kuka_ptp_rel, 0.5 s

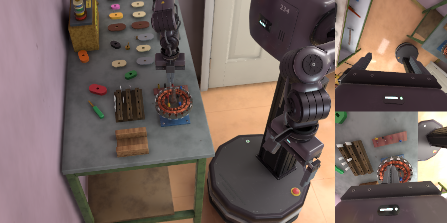R joints 84 63 -104 120 -74 -12 87, 373 -249 146, 0 0 -100, -85 53 0, 1. L joints -17 140 18 92 -81 47 111, 459 407 468, 0 0 -100, 0 -100 0, 110. Torso joints 829. Base. Camera 952 705 1269, -33 -56 -76, -85 53 -3

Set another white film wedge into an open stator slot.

R: PTP_REL {A1 2.06, A2 -15.85, A3 -5.26, A4 4.09, A5 1.38, A6 -2.52, A7 22.29}
R: GRIP(0.3)
L: PTP_REL {A1 0.09, A2 0.31, A3 0.01, A4 -0.25, A5 -0.25, A6 0.33, A7 -0.25}
SET_torso({t1 -2.4})
